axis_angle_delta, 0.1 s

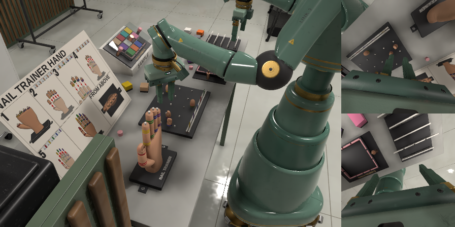R 366 -189 107, 0 0 -100, 0 -100 0, 110. L 401 410 133, -1 -1 -100, 60 80 -1, 25. Base. Camera 46 1017 693, 36 -65 -67, -87 -49 1

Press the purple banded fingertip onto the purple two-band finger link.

right position: 0.0 0.0 0.0
left position: 0.8 -2.8 -3.6; rotation: 0.03 -0.03 1.00 5.0
base: 0.0 0.0 0.0
